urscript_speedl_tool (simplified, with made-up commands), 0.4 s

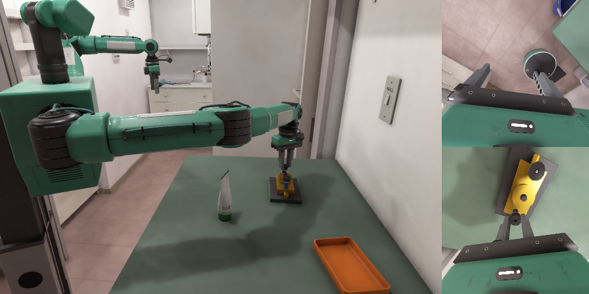R 246 446 970, 0 100 0, -92 0 -39, 24. L -343 227 1434, 0 100 0, 38 0 -92, 110. Base. Camera 1546, 0 36 93, 100 1 0

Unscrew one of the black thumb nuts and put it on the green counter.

right: speedl(in_tool([-0.001, 0.001, -0.004, -0.02, 0.01, -1.67]), a=5)
right: rq_move(254)
left: speedl(in_tool([0.000, 0.000, 0.000, 0.00, 0.00, 0.00]), a=5)
left: rq_move(0)
set_base([0.000, 0.000, 0.000])
